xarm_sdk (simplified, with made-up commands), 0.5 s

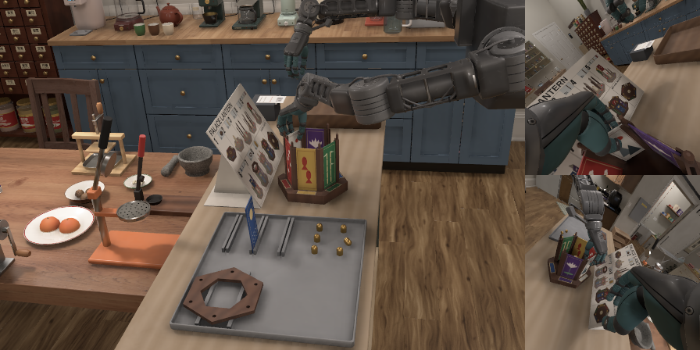R 574 -410 295, 0 0 -100, 50 87 0, 28, tips 15 26 124, 24 68 125, 6 69 125, -10 41 66. L 577 -166 170, 0 -1 -100, -78 63 -1, 17, tips 15 -30 125, 21 -63 126, 4 -62 125, -13 -63 121. Base. Camera 435 1578 988, 13 -87 -48, -99 -11 -7
right.set_servo_cartesian([574.2, -410.1, 295.3, -179.9, 0.2, 150.2])
right.set_gripper_position(245)
right.move_thumb(15.4, 25.8, 123.9)
right.move_index(24.1, 68.3, 125.3)
right.move_middle(6.0, 68.7, 125.2)
right.move_ring(-9.9, 40.5, 65.7)
left.set_servo_cartesian([576.8, -165.7, 169.9, -179.6, -0.7, -129.1])
left.set_gripper_position(154)
left.move_thumb(14.6, -30.3, 124.8)
left.move_index(21.0, -62.9, 125.8)
left.move_middle(3.8, -62.3, 125.3)
left.move_ring(-12.7, -63.1, 121.4)
base.move(0.0, 0.0, 0.0)

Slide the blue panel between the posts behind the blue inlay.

right.set_servo_cartesian([574.3, -410.3, 295.5, -179.9, 0.2, 150.2])
right.set_gripper_position(240)
right.move_thumb(15.4, 25.4, 124.0)
right.move_index(24.1, 68.3, 125.2)
right.move_middle(6.1, 68.2, 124.5)
right.move_ring(-9.9, 40.2, 65.4)
left.set_servo_cartesian([594.0, -110.4, 240.7, -180.5, -0.9, -119.3])
left.set_gripper_position(174)
left.move_thumb(14.5, -29.6, 124.8)
left.move_index(21.0, -64.0, 125.8)
left.move_middle(3.8, -64.2, 125.2)
left.move_ring(-12.7, -65.0, 121.4)
base.move(0.0, -0.2, 0.0)
